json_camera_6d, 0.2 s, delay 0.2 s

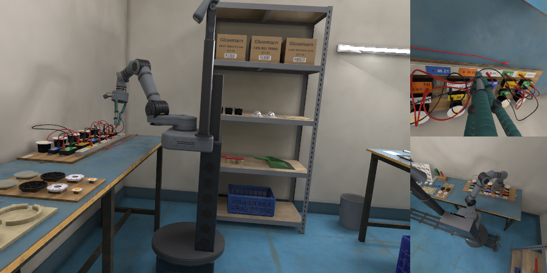R -554 -84 1787, -10 99 -8, 79 3 -61, 10. Base. Camera 1124, 6 -99 -16
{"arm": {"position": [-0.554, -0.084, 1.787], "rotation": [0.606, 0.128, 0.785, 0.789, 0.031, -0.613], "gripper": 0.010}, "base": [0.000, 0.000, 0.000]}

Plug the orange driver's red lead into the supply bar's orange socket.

{"arm": {"position": [-0.568, -0.092, 1.792], "rotation": [0.517, -0.254, 0.817, 0.854, 0.222, -0.471], "gripper": 0.000}, "base": [0.000, 0.000, 0.000]}
